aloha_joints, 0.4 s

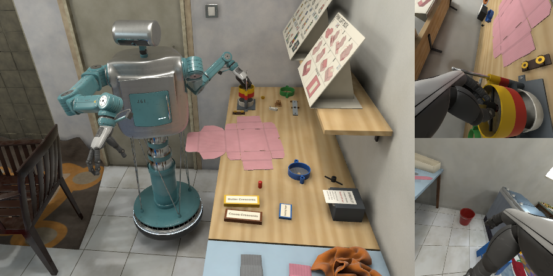R joints 96 17 -74 69 44 -90 96, 682 -133 293, 22 21 -95, 72 -70 2, 96, tips 15 -17 120, 21 110 123, 4 111 122. L joints -39 0 129 88 78 -91 -87, -248 591 133, -16 37 -91, -86 -51 -6, 15, tips 15 -32 124, 21 -61 125, 4 -62 125. Torso joints 306. Base. Camera 1689 120 988, -84 9 -53, 13 99 -5
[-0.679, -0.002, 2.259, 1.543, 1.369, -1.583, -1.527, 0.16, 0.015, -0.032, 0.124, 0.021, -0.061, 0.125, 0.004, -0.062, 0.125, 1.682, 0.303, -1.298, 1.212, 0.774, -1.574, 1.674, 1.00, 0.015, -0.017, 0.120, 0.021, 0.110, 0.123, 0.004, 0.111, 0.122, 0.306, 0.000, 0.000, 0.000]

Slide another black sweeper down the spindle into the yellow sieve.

[-0.670, -0.006, 2.251, 1.537, 1.362, -1.572, -1.541, 0.00, 0.016, -0.040, 0.122, 0.021, -0.056, 0.123, 0.004, -0.060, 0.124, 1.682, 0.303, -1.298, 1.211, 0.774, -1.574, 1.674, 1.00, 0.015, -0.017, 0.120, 0.021, 0.111, 0.121, 0.004, 0.111, 0.122, 0.306, 0.000, 0.000, 0.000]
